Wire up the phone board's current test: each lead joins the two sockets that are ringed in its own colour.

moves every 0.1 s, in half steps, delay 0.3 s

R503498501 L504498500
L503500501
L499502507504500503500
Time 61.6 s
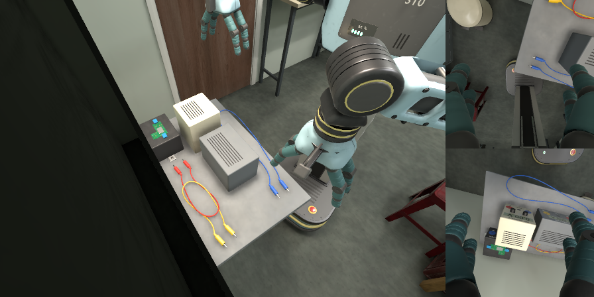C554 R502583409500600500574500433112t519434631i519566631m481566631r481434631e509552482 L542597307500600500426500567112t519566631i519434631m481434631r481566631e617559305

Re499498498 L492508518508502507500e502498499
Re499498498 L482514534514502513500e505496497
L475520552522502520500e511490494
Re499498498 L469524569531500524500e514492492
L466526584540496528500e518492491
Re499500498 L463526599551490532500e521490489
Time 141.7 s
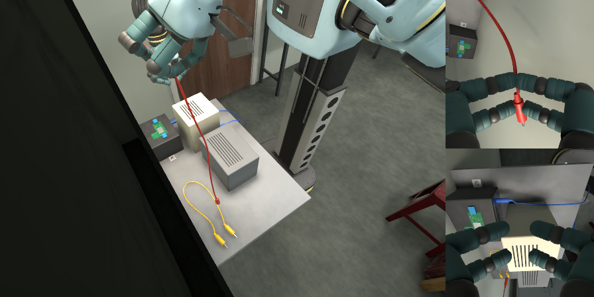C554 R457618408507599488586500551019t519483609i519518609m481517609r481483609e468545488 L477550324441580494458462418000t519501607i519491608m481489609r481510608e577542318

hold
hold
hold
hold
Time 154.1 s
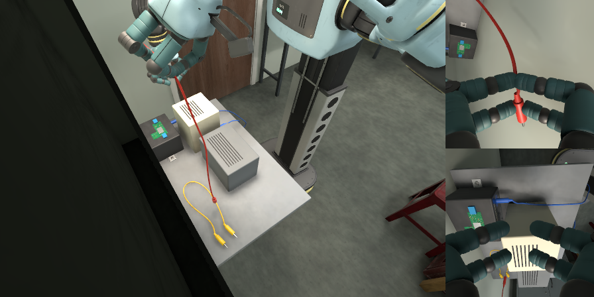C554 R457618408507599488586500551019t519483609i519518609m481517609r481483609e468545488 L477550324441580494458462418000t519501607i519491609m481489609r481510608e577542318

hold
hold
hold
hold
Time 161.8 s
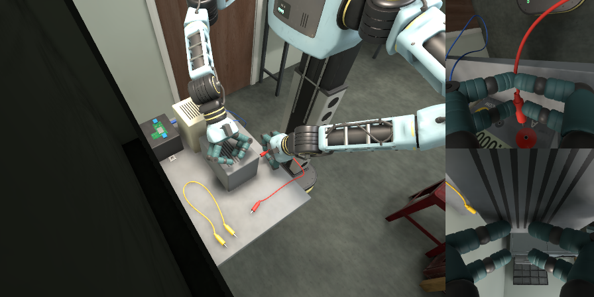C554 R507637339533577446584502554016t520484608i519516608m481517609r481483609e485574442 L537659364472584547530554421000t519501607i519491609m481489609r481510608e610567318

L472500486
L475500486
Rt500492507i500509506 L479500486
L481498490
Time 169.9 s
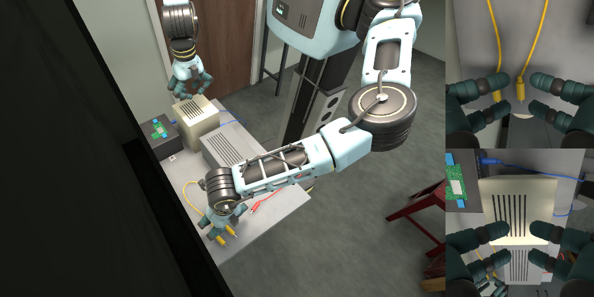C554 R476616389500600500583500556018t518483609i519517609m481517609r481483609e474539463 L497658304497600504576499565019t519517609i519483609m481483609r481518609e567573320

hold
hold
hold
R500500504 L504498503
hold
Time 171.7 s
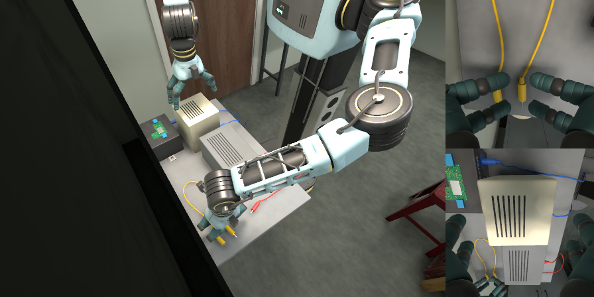C554 R476616390500600500583500556112t519422623i519577624m481576624r481424624e474540464 L497659304497600504575500566019t519517609i519483609m481483609r481518609e567573320

Rr500496497
hold
hold
hold
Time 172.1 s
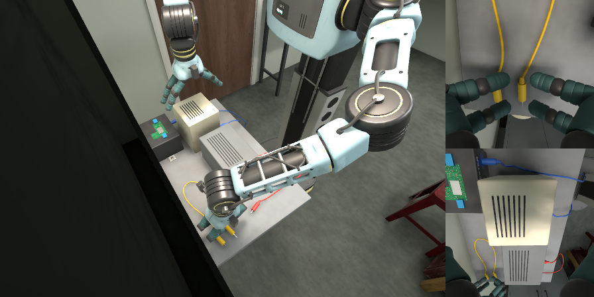C554 R476616390500600500583500556112t519410616i519592614m481591615r481410616e474540464 L497659304497600504575500566019t519517609i519483609m481483609r481518609e567573320

R499520503t500502502i500494504m500496503r500505504 L503510505500502500500e488500504
R499544503 L503522510500506500500
R498568501m500497502 L504538512500510500500
R498580501t500500499i500499500r500499499 L503550514500512500500
R498582501t500504503i500493506m500492506r500506505 L503548514500510500500
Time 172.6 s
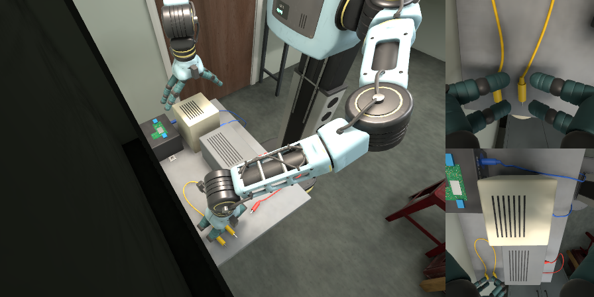C554 R476616390500600500583500556112t519410616i519592615m481591616r481406614e474540464 L497659304497600504575500566019t519517609i519483609m481483609r481518609e567573320

R499576503t500501500i500501499m500499500r500502501 L503538510
R502562504m500501499 L502524508
R502548504i500504497 L503514505
R502530504
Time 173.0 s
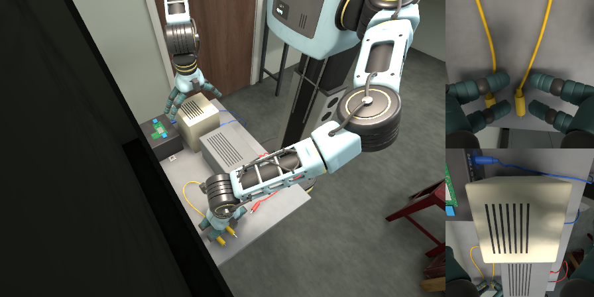C554 R475628389500600500583499556112t519412618i519586619m481587619r481410617e473545461 L497666306497600505578499562019t519517609i519483609m481483609r481518609e565576322

L504508503
hold
hold
Lm500499502
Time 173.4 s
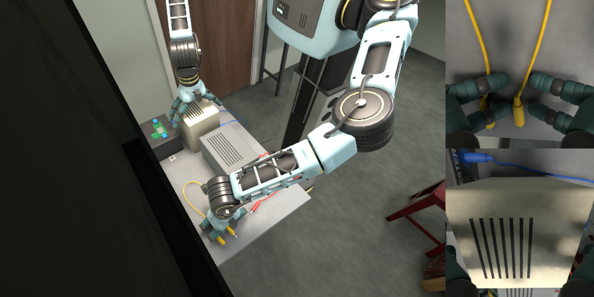C554 R475636390500600500583500556112t519414618i519588618m481587618r481412618e473550460 L497668306497600504579500561019t519517609i519483609m481483608r481517608e564577323

Lr500501502
Lm500499503
Lr500502503
R500500500 Lm500498503
hold
Lm500498503r500502503
R502498499 Lr500502504
Lm500497504
hold
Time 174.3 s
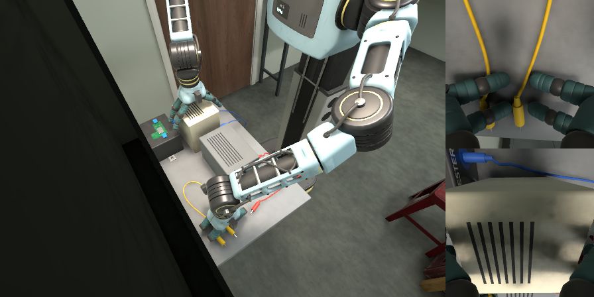C554 R475637390500600500583500556112t519414618i519588618m481587618r481412618e473551459 L497668306497600504579500561019t519517609i519483609m481483608r481517608e564577323

R500500500
Lr500503504
Lt500495500i500505500m500504501r500496501
hold
Lt500495500i500505500m500505500r500495500
Lt500495500i500505500m500504501r500496501
Lt500495500i500505500m500499501r500501501
Lt500495500i500505500
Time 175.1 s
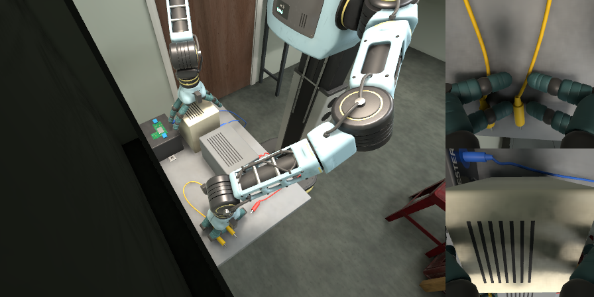C554 R475637389500600500583500556112t519414618i519588618m481587618r481412618e473551459 L497668306497600504579500561012t519514609i519486609m481486608r481514608e564577323

Lt500495500i500505500
Lt500495500i500505500
Lt500495500i500505500
Lt500495500i500505500
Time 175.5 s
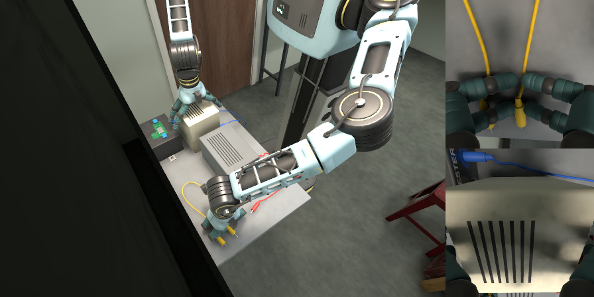C554 R475637389500600500583500556112t519414618i519588618m481587618r481412618e473551459 L497669306497600504579500561001t519508609i519491609m481487608r481512608e564577323

L501506502500500500500t500495499i500506499
Lt500495499
Lt500498498i500502498
Lt500492493i500512490m500510494r500490494
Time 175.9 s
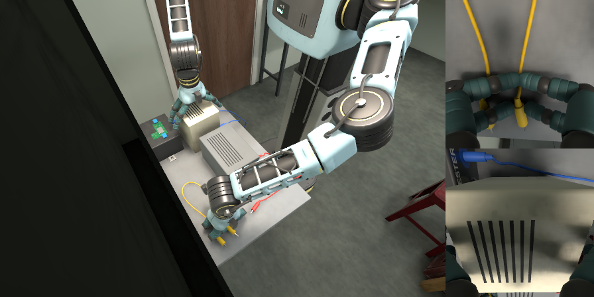C554 R475637389500600500583500556112t519414618i519588618m481587618r481412618e473551459 L497668306497600504579500561000t519505610i519493610m481487608r481513608e564577323

Lt500486487i500520480m500518485r500482485
Lt500483482i500524472m500522478r500478478
L504504503i500523473m500521479
Lt500484483m500520480r500480480
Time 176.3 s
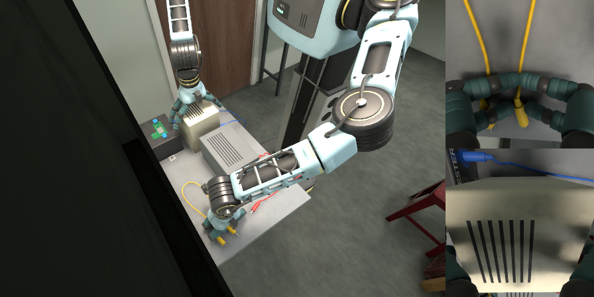C554 R475637389500600500583500556112t519414618i519588618m481587618r481412618e473551459 L497669306497600504579500561000t519505610i519494610m481487608r481512608e564577323

Lm500520481
hold
Lt500484485i500508502m500520485r500480484
Li500512489
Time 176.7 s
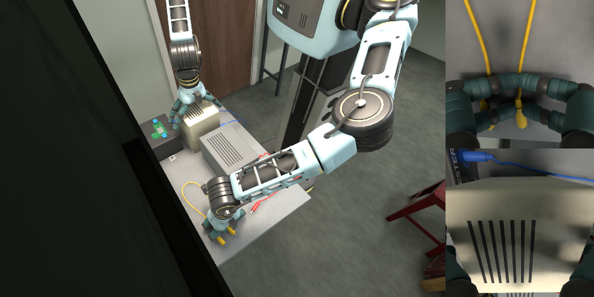C554 R475637389500600500583500556112t519414618i519588618m481587618r481412618e473551459 L497669306497600504579500561000t519504609i519494609m481490606r481510607e564577323

hold
hold
Li500512489
Li500512490
Li500512491
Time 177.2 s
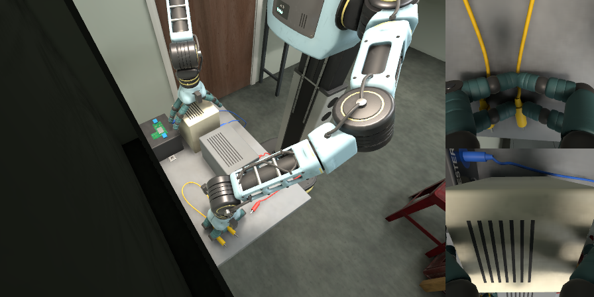C554 R475637389500600500583500556112t519414618i519588618m481587618r481412618e473551459 L497669306497600504579500561000t519502609i519492610m481489607r481510608e564577322

Lt500487486i500512491
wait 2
Rt500506503i500495503m500494503r500506503
hold
Rt500505503m500494503r500506503
Rt500506504i500495502m500494504r500505504
Ri500496502m500494504r500506504
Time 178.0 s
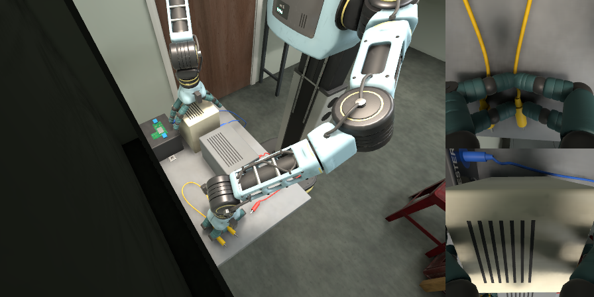C554 R475637389500600500583500556112t519417620i519586619m481585620r481415619e473551459 L497669306497600504579500561000t519500608i519490609m481489607r481510608e564577323

Rt500502502i500495503
Rt500498499i500495504m500501499r500501500
Rr500499499
Rt500505503m500496503r500505503
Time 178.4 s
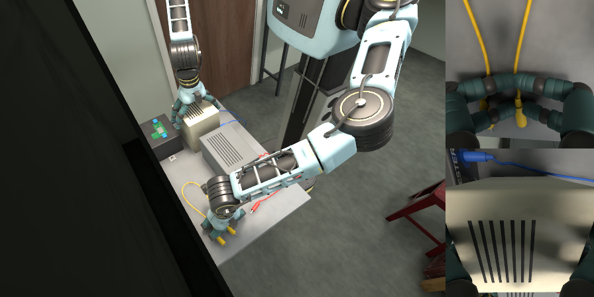C554 R475637389500600500583500556112t519422624i519581622m481578623r481421623e473551459 L497669306497600504579500561000t519500608i519490609m481489607r481510608e564577323

Rt500515507i500485506m500482508r500519508
Rt500523509i500472509m500469511r500532511
Rt500523507i500467509m500466509r500535509
Rt500521507
Rr500531508
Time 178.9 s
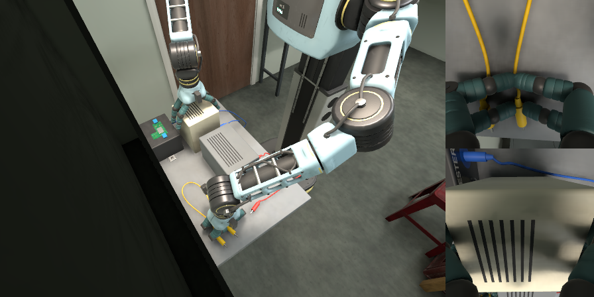C554 R475637389500600500583500556112t519424625i519577624m481576625r481424625e473550459 L497669306497600504579500561000t519500608i519490609m481489607r481510608e564577323

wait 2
R504494503 L504494503
R504484503 L503478505500502500500
R503470501 L498446517498514501500
R504454503 L493412533496528502500
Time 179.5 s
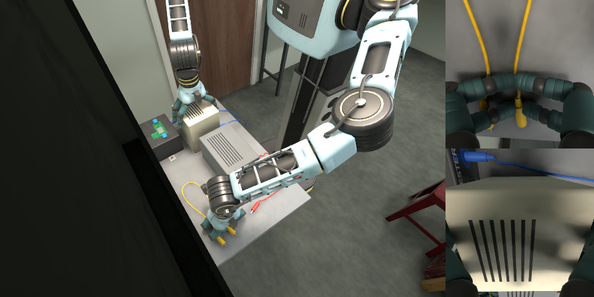C554 R475637389500600500583500556112t519429626i519572626m481572626r481429626e473550459 L497669306497600504579500561000t519500608i519489609m481489607r481510608e564577322

R505438504i500470508m500469508r500531508 L490384553496544505500
R511426512 L490372566494554506500e525438482
R528432531 L491370580493564508500e518440486
R543426547e495460537 L488380588491570509500
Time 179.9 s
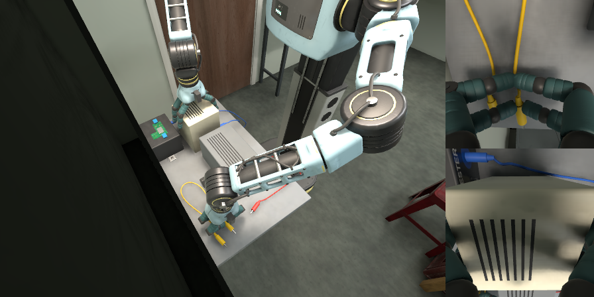C554 R475636389500600501583499556112t519429626i519572626m481572626r481430626e473550460 L496661308497600503584501554000t519500608i519489609m481490609r481510609e567574321

R552440563e494458544 L487404595492576511500
R552450572e494462548 L486432601493582513500
R546468582e493470556 L485458603497584515500
R538478588e494474565 L483474604500586516500
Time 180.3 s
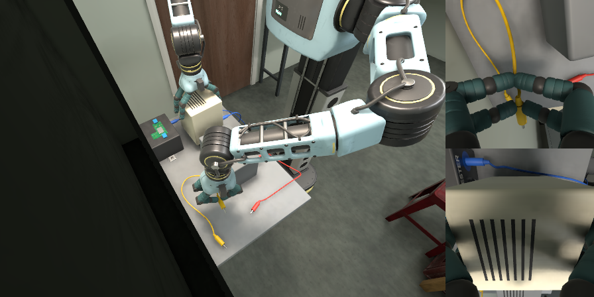C554 R479627393500600500583500556112t519429626i519572626m481572626r481430626e472545464 L494642320493600501597507524000t519500608i519489609m481490609r481510609e571565318

R528480594e496480568 L483482604502586517500
R522482597e497484574 L484486606502584517500
R521482598e500486580 L482490610505584518500
R520482596e503488578 L477494614507580517500
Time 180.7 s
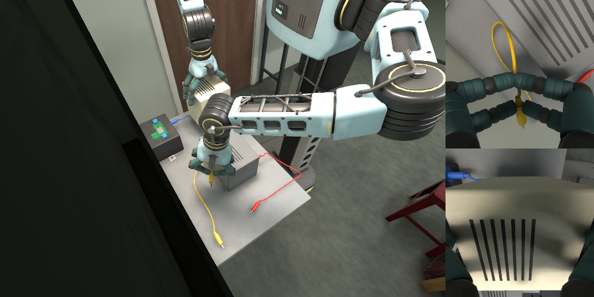C554 R485624405500600500583500556112t519429626i519572626m481572626r481430626e471539473 L491635335486599503597515479000t519500608i519489609m481490609r481510609e572561317

R518482584e506484574 L472500617509572513500
R514482565 L470502618508562511500
R508482541 L467506615509550509500
R507484521 L466510614508542507500
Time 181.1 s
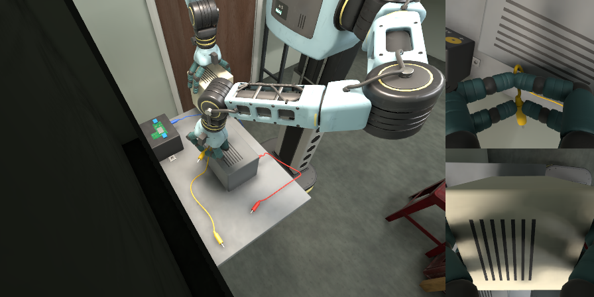C554 R488624420500600500583500556112t519429626i519572626m481572626r481430626e471536486 L487634352481597513577523440000t519500608i519489609m481490609r481510609e569562318

L465510612508538507500
L465510609508536507500
L471508595507530505500
L478506578506524503500
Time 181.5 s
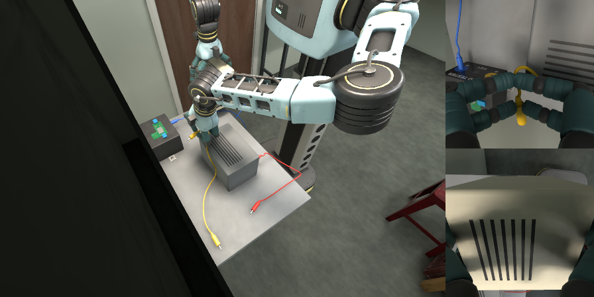C554 R489624427500600500583500556112t519429626i519572626m481572626r481430626e471535493 L481635370482596523556529423000t519500608i519489609m481490609r481510609e559564323

L488504550504516503500
hold
hold
L505498502501500502500
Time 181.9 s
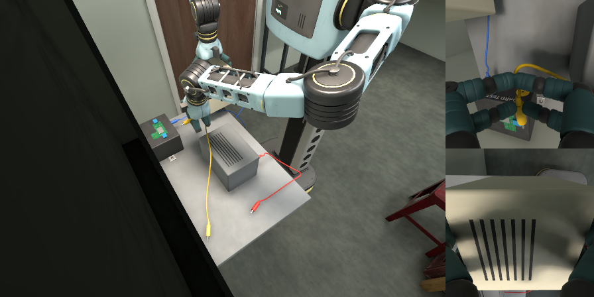C554 R489624427500600500583500556112t519429626i519572626m481572626r481430626e471535493 L475637384484594529542533416000t519500608i519489609m481490609r481510609e550568329

hold
hold
L504508507501496502500
L501520515501494502500
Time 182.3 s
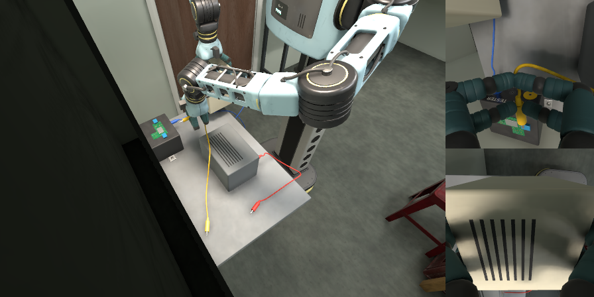C554 R489624427500600500583500556112t519429626i519572626m481572626r481430626e471535493 L475637386484594530540534415000t519500608i519489609m481490609r481510609e548568331

L500536521500492500500
L498548522500492500500e482522521
L501558520e482524521
L503564514
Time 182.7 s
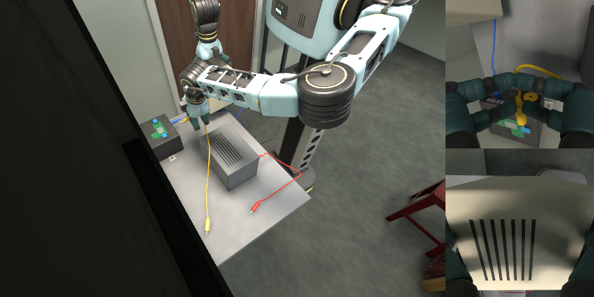C554 R489624427500600500583500556112t519429626i519572626m481572626r481430626e471535493 L475639388483594530542534416000t519500608i519489609m481490609r481510609e548569331

L506568511499498503500
L506566508
L508558507
L507544505
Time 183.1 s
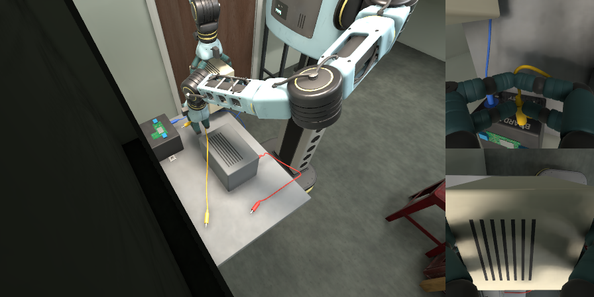C554 R489625427500600500583500556112t519429626i519572626m481572626r481430626e471536493 L474648390483594529544534417000t519500608i519489609m481490609r481510609e545573334

L506528503
hold
hold
hold
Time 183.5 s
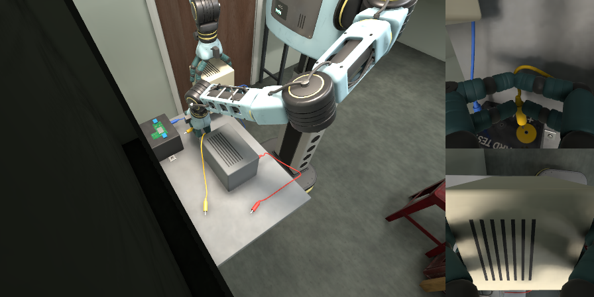C554 R489624427500600500583500556112t519429626i519572626m481572626r481430626e471536493 L474657391482594529544534417000t519500608i519489609m481490609r481510609e545577336

hold
hold
hold
L506496499
hold
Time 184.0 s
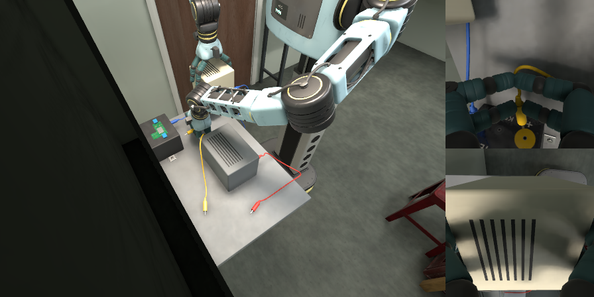C554 R489625427500600500583500556112t519429626i519572626m481572626r481430626e471536493 L474659391482594529544534417000t519500608i519489609m481490609r481510609e545579336

L508496498500500500500
L506496499
hold
hold
L500498496500502500500
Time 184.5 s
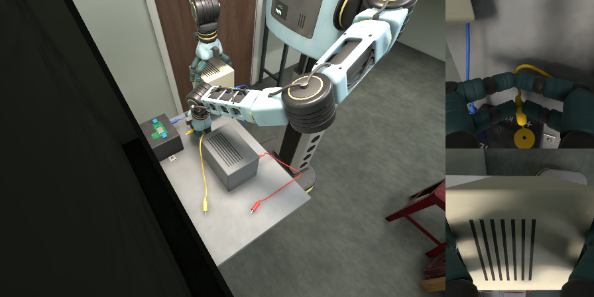C554 R489625427500600500583500556112t519429626i519572626m481572626r481430626e471536493 L475658391482594529544534417000t519500608i519489609m481490609r481510609e545578336

L495498491498506501500
L488500486499510503500
L483498482499510503500
L484498483499508503500
L486498487
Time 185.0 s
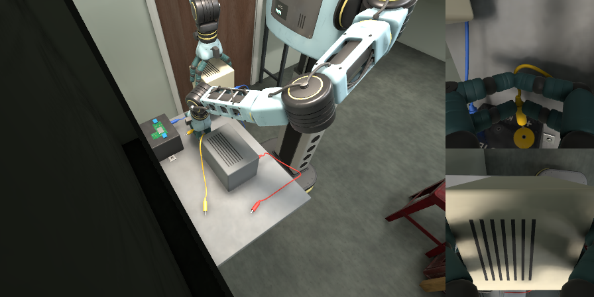C554 R489625427500600500583500556112t519429626i519572626m481572626r481430626e471536493 L474658391483594529544534417000t519500608i519489609m481490609r481510609e545578336

L489498488
L490498490
L494498492
L494498494
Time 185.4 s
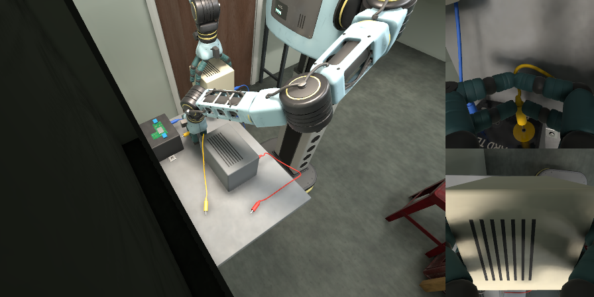C554 R489625427500600500583500556112t519429626i519572626m481572626r481430626e471536493 L471659388483594530539534415000t519500608i519489609m481490609r481510609e544579337

hold
hold
hold
hold
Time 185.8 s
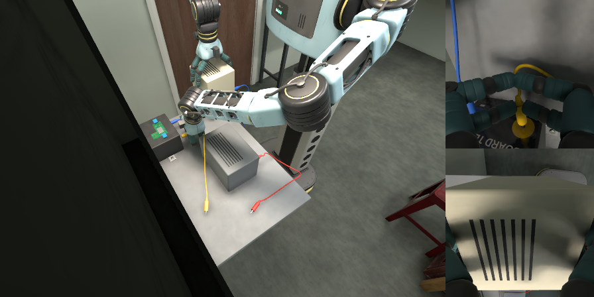C554 R489624427500600500583500556112t519429626i519572626m481572626r481430626e471536493 L470659387483594530539534414000t519500608i519489609m481490609r481510609e543580338

L502496499
hold
hold
L500496496
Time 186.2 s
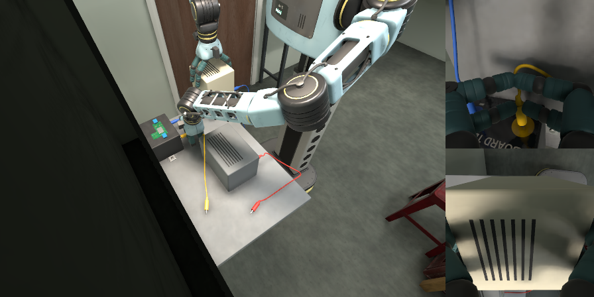C554 R489625427500600500583500556112t519429626i519572626m481572626r481430626e471536493 L469659387483594530539534414000t519500608i519489609m481490609r481510609e543580338

L497496495
L494498492
L490498490
L487498489
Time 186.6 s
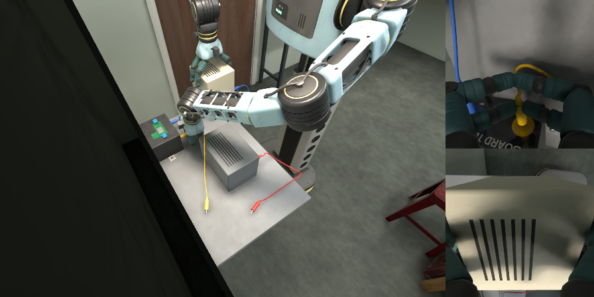C554 R489624427500600500583500556112t519429626i519572626m481572626r481430626e471536493 L469659387483594530539534414000t519500608i519489609m481490609r481510609e543580338

L484496486
L484496486
L484498488
hold
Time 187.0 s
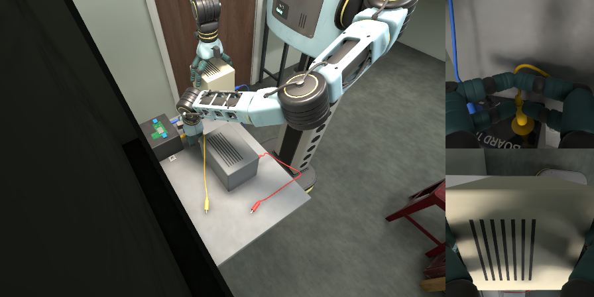C554 R489624427500600500583500556112t519429626i519572626m481572626r481430626e471536493 L468659386483594529539534414000t519500608i519489609m481490609r481510609e543580339

hold
hold
hold
L495498496t500510499i500493500m500494500r500505499e495492503
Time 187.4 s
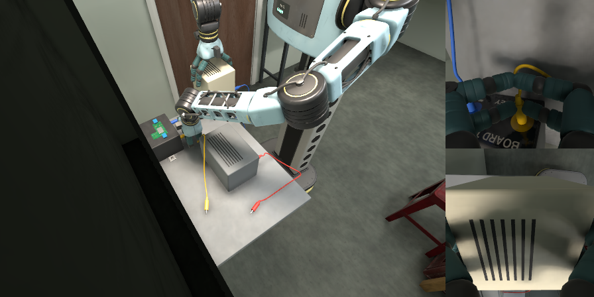C554 R490624427500600500583500556112t519429626i519572626m481572626r481430626e471536493 L467659386483594529539534414000t519500608i519489609m481490609r481510609e542580340

L502498499t500522500i500492500m500491500r500509500
Lt500524501i500491501m500490501r500510500
L512500505t500511502i500496501r500508501
Lt500500501m500499500r500502500
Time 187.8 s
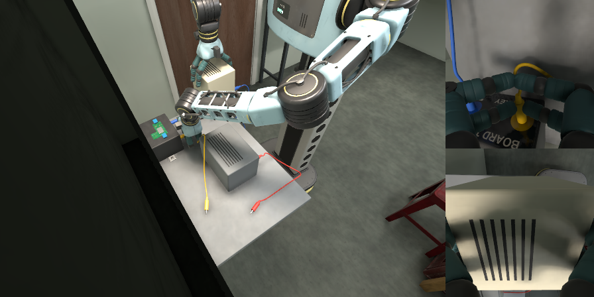C554 R489624427500600500583500556112t519429627i519572626m481572626r481430626e471536493 L467658385482594529539534415000t519504607i519488608m481489608r481511608e542580340

L514492504i500501500m500501500r500499500
L515484503m500502500r500498500
L516472505t500499500
L522440511496500497500
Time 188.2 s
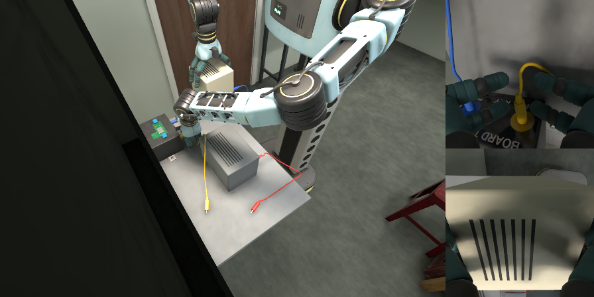C554 R489625427500600500583500556112t519429626i519572626m481572626r481430626e471535493 L467659385483594529539534414021t519519609i519482609m481481609r481519609e542579339

L526408515492496498500
L525386500486486491500
L523382476482474487500e497424486
L521406437483460484500
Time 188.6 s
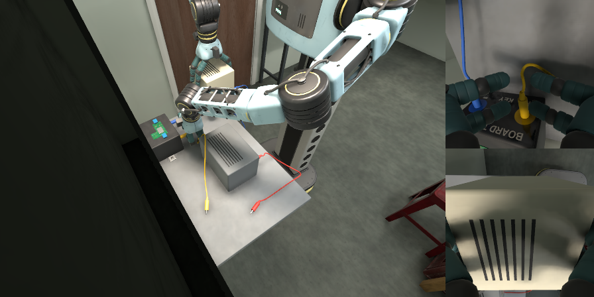C554 R489625427500600500583500556112t519429626i519572626m481572626r481430626e471536493 L469654386483594529539533414019t519518609i519482609m481483609r481518609e543577337

R505480497 L522436402485450485500
R505482484 L525464378490446485500
R509482466 L528480367492444486500
R515482444 L532492360492446486500e541484467
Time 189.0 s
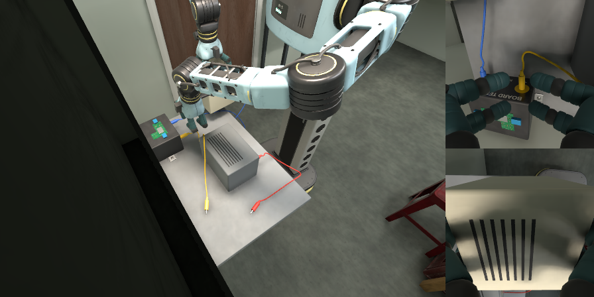C554 R489624427500600500583500556112t519429627i519572626m481572626r481430626e471535493 L472638382486597518553523418019t519518609i519482609m481483609r481518609e544567334

R519480426498502501500e502504427 L535498361493446488500
R521480416498504501500e503508417 L536502360495448487500
R521482412e506508413 L535502361495448487500
R518488415e509510416 L535508361497450486500
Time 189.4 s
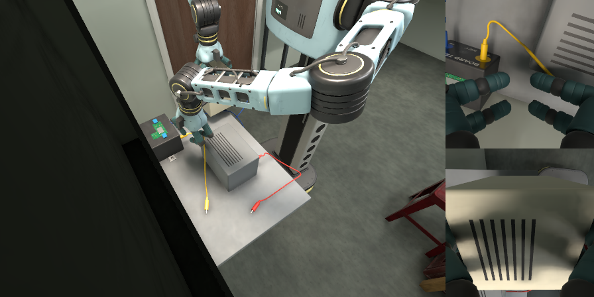C554 R490625422500600501583499556112t519429626i519572626m481572626r481430626e471536489 L475635361489599510576515437019t519518609i519483609m481483609r481518609e550563328

R514492420497502499500e511514424 L534516368497450486500
R506498431e512518433 L530540391498454488500
R498502442e512518442 L525566419499458489500
R494504455e508522455 L519590447498462492500
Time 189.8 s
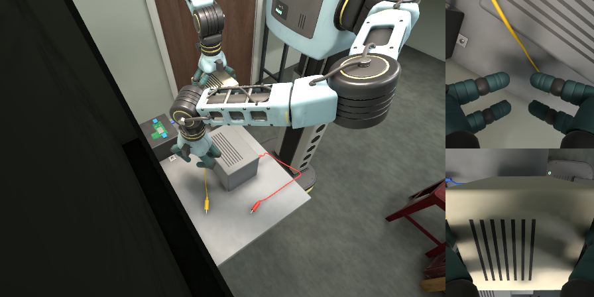C554 R492625408500600501584499555112t519429627i519572626m481572626r481430626e471537476 L480636339494600506591508460019t519518609i519483609m481483609r481518609e557561324

R494500467e507516467 L513600466499468494500
R498494483498500501500e503514480 L509590479500474496500
R499486494e503504489 L508572489498480496500
Re502500495 L506544494
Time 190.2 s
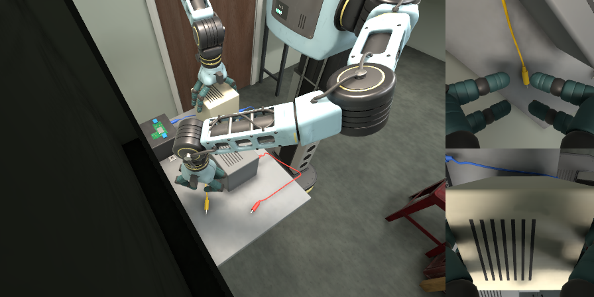C554 R492628398501600501584499554112t519429627i519572626m481572626r481430626e473540466 L483647325499600505598502482019t519518609i519483609m481483609r481518609e558565323

L506522499
hold
hold
hold
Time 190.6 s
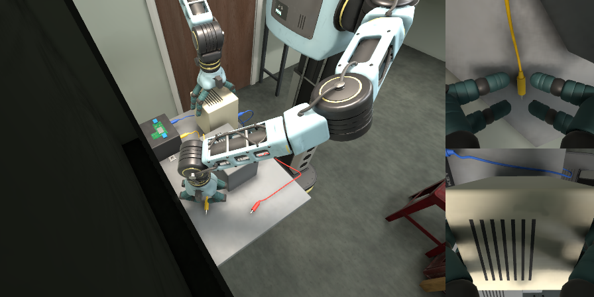C554 R491629396500600501584499554112t519429627i519572626m481572626r481430626e473542464 L484658323501600505600500492019t519518609i519483609m481483609r481518609e555571326

hold
hold
hold
L504494507
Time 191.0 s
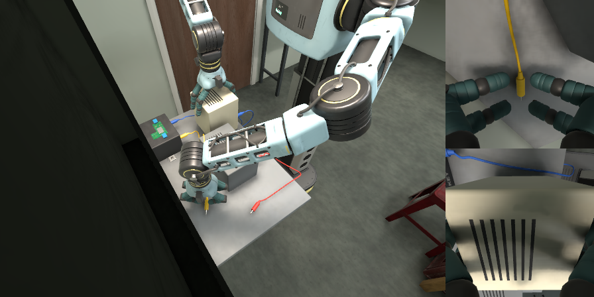C554 R491629396500600500584500554112t519429627i519572626m481572626r481430626e473542464 L484659323501600505600500492019t519518609i519483609m481483609r481518609e555572326

hold
L504494507
hold
hold
